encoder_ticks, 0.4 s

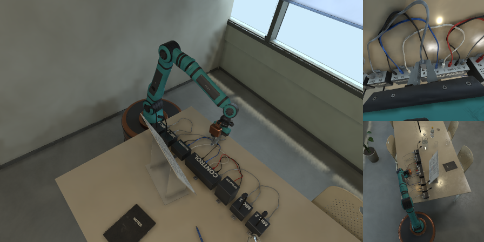R joints -44 13 100 -32 70 104, 642 402 840, 34 -37 -87, 74 67 1, 15. Base. Camera 1540 55 1929, -70 10 -71, 7 100 7
1550,2192,3191,1684,2849,3228,15,0,0,2048

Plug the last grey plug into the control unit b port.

1621,2208,3223,1672,2807,3247,0,0,0,2048
